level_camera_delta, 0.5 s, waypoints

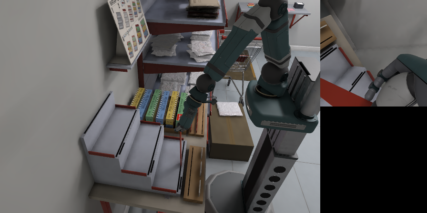R 76 674 704, -38 84 39, -31 28 -91, 35, tips 19 -8 124, 20 39 112, 7 44 74. Base. Camera 1845, 0 62 78, 100 1 0

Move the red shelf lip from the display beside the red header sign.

R517499503500500500494t498505501i500498498m500500500 B501500501
